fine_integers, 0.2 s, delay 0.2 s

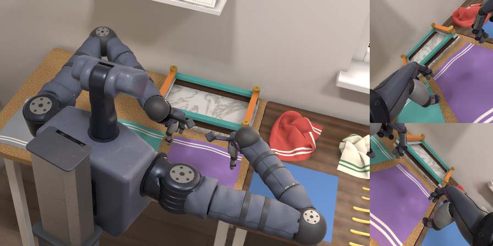R 412 -228 879, 0 0 -100, 89 45 0, 50, tips 15 14 124, 24 79 125, 7 79 125, -10 40 66, -22 39 60. L 382 -25 884, 1 0 -100, -100 -9 0, 49, tips 15 -15 124, 24 -79 126, 6 -79 125, -10 -40 66, -21 -39 60. Base. Camera -729 -630 2144, 65 33 -69, 52 -85 8
41184,-22761,87862,-16430,-26755,-26,5018,1515,1422,12422,2360,7932,12549,672,7947,12520,-1006,4003,6625,-2159,3939,5969,38237,-2461,88440,-23153,21226,-101,4917,1474,-1478,12415,2410,-7896,12561,587,-7896,12550,-988,-4036,6582,-2101,-3944,5964,0,0,0

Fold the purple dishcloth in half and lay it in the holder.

41188,-22580,87300,-16778,-26536,-27,5034,1531,1408,12421,2358,7953,12551,677,7964,12523,-1013,4087,6583,-2108,3960,5975,35908,-3019,87247,-23169,21241,-34,4933,1488,-1464,12417,2408,-7914,12562,584,-7902,12546,-994,-4034,6520,-2074,-3947,5976,-2,0,-2
